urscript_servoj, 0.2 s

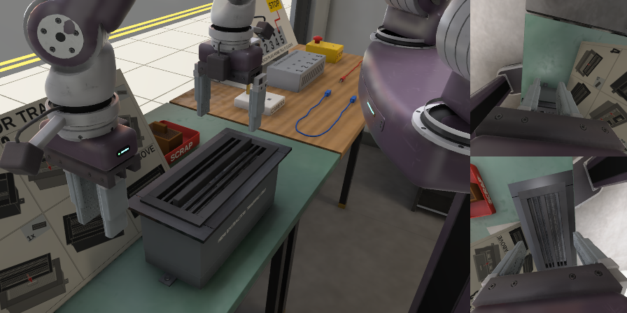R joints -32 25 20 105 1 30 -36, 374 12 238, 0 0 -100, -93 37 0, 94. L joints 14 33 21 88 0 38 -126, 480 298 227, 0 0 -100, 93 -37 0, 34. Torso joints 823. Base. Camera 280 647 549, 11 -84 -52, -99 -15 4
servoj([-0.5648, 0.4399, 0.3413, 1.8338, 0.0098, 0.5240, -0.6361]) # right
rq_move(0) # right
servoj([0.2510, 0.5809, 0.3691, 1.5274, -0.0036, 0.6585, -2.1958]) # left
rq_move(164) # left
set_torso([0.823])
set_base([0.000, 0.000, 0.0000])

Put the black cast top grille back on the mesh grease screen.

servoj([-0.5254, 0.3490, 0.3386, 1.9095, 0.0045, 0.5505, -0.6705]) # right
set_base([0.000, 0.000, 0.0003])
